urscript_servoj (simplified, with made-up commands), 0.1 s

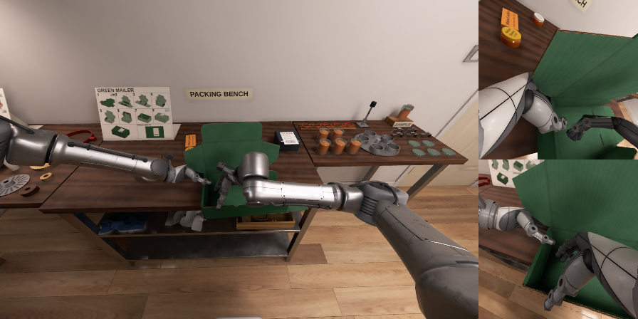R joints 53 34 -67 121 40 -73 104, 536 68 860, -27 50 -82, 96 4 -29, 84, tips 9 -8 134, 24 95 136, 7 89 136, -11 88 131. L joints 84 60 -111 108 134 5 47, 623 109 854, -20 -88 -42, -92 2 39, 47, tips 15 -28 134, 24 -88 137, 6 -95 135, -11 -102 132. Torso joints 680. Base. Camera 141 0 1387, 75 -2 -66, -3 -100 0
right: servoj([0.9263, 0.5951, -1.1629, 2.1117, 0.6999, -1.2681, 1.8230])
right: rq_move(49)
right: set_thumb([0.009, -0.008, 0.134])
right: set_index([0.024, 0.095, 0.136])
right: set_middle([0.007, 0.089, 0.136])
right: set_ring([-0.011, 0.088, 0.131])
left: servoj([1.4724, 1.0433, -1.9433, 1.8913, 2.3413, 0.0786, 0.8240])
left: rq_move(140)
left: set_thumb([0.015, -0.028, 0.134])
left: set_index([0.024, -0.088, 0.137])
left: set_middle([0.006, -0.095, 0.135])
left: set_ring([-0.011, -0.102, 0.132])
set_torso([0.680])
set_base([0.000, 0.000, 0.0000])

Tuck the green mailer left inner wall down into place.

right: servoj([0.9680, 0.6609, -1.1218, 2.1542, 0.8173, -1.2672, 1.7495])
right: rq_move(69)
right: set_thumb([0.009, -0.007, 0.134])
right: set_index([0.024, 0.086, 0.136])
right: set_middle([0.007, 0.082, 0.136])
right: set_ring([-0.011, 0.083, 0.131])
left: servoj([1.4839, 1.0547, -1.9395, 1.9004, 2.3340, 0.0871, 0.8155])
left: rq_move(180)
left: set_thumb([0.013, -0.032, 0.132])
left: set_index([0.024, -0.075, 0.134])
left: set_middle([0.006, -0.080, 0.134])
set_base([0.000, 0.000, -0.0002])
